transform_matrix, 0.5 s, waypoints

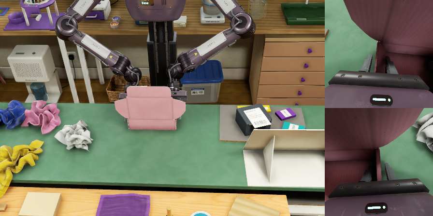R 481 -105 26, 65 -4 -76, 2 -100 7, 35. L 475 100 42, 65 0 -76, 2 -100 3, 38. Base. Camera 1765 204 1203, -76 -9 -65, -8 100 -5
right matrix: 0.758 0.015 0.652 0.481 0.058 -0.997 -0.044 -0.105 0.649 0.071 -0.757 0.026; gripper: 0.035
left matrix: 0.758 0.022 0.652 0.475 0.033 -0.999 -0.005 0.100 0.651 0.025 -0.759 0.042; gripper: 0.038
base: 0.000 0.000 0.000

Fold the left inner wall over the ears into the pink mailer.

right matrix: 0.741 0.012 0.671 0.483 0.060 -0.997 -0.048 -0.106 0.669 0.076 -0.740 0.017
left matrix: 0.743 0.028 0.669 0.479 0.022 -1.000 0.017 0.102 0.669 0.002 -0.743 0.040; gripper: 0.041
base: 0.000 0.000 -0.001
